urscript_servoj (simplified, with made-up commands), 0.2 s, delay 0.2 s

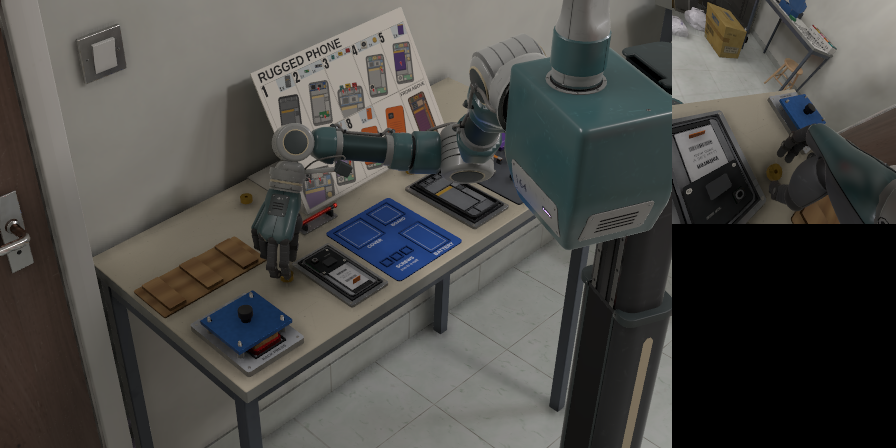R joints -12 35 24 101 70 -85 -63, 378 -359 37, -1 0 -100, 61 79 -1, 35, tips 15 22 124, 24 72 125, 6 72 125, -10 40 66, -22 39 59. Torso joints 760. Base. Camera 743 1048 1205, -25 -76 -60, -94 33 -2
servoj([-0.2064, 0.6128, 0.4140, 1.7659, 1.2258, -1.4863, -1.1009])
rq_move(162)
set_thumb([0.015, 0.022, 0.124])
set_index([0.024, 0.072, 0.125])
set_middle([0.006, 0.072, 0.125])
set_ring([-0.010, 0.040, 0.066])
set_little([-0.022, 0.039, 0.059])
set_torso([0.760])
set_base([0.000, 0.000, 0.0000])

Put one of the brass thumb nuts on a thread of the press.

servoj([-0.2015, 0.5979, 0.3872, 1.7197, 1.2071, -1.4509, -1.1386])
rq_move(165)
set_index([0.024, 0.071, 0.125])
set_middle([0.007, 0.071, 0.125])
set_ring([-0.010, 0.040, 0.067])
set_little([-0.021, 0.039, 0.060])
set_base([0.000, 0.000, -0.0001])
